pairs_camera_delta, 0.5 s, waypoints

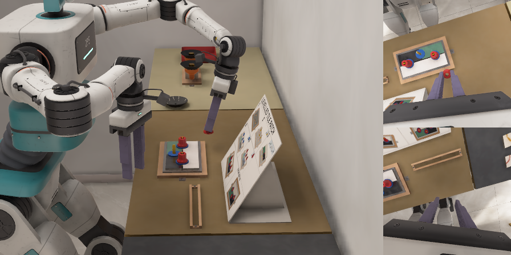R -145 103 1597, 1 92 39, -41 36 -84, 51. L 55 -7 1944, -24 88 42, 15 -39 91, 21. Base. Camera 822, -1 -92 -39

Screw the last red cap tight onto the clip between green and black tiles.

R: position x=+0 y=-1 z=+0 rotation rx=+0.0 ry=+0.5 rz=+0.2 | L: position x=-59 y=+11 z=-43 rotation rx=-0.8 ry=-35.6 rz=-15.3 grip=-10 | base forward=-1 left=+0 turn_left=+0.0
